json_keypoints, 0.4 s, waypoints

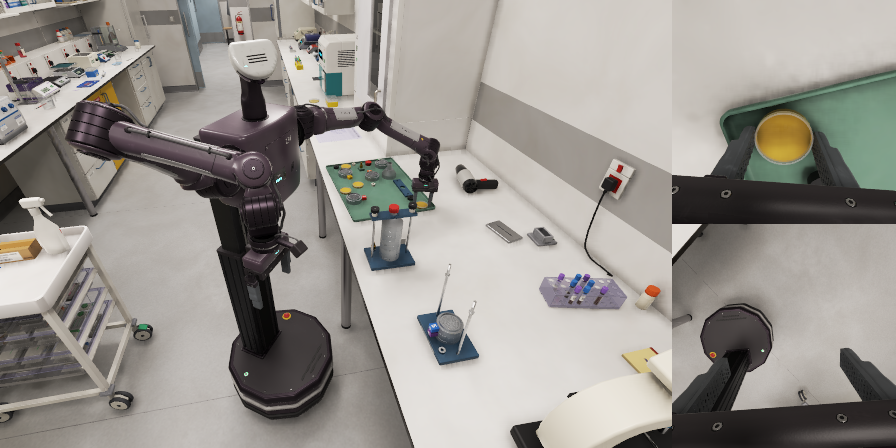R 324 -377 314, 0 0 -100, 0 -100 0, 110. L 495 571 23, 0 0 -100, -94 -34 0, 56. Base. Camera 694 -829 901, -34 73 -59, 91 41 -1
{"right": {"points": [324.0, -377.0, 434.4, 323.8, -312.1, 314.3, 323.8, -442.1, 314.4]}, "left": {"points": [495.5, 571.0, 142.8, 459.1, 558.5, 23.0, 530.8, 584.5, 22.7]}, "base": [0.0, 0.0, 0.000]}

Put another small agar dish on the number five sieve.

{"right": {"points": [324.4, -377.8, 434.0, 324.3, -312.8, 314.0, 324.3, -442.8, 314.0]}, "left": {"points": [495.7, 566.5, 185.6, 461.3, 553.7, 65.8, 529.3, 578.4, 65.5]}, "base": [0.3, -0.6, 0.000]}
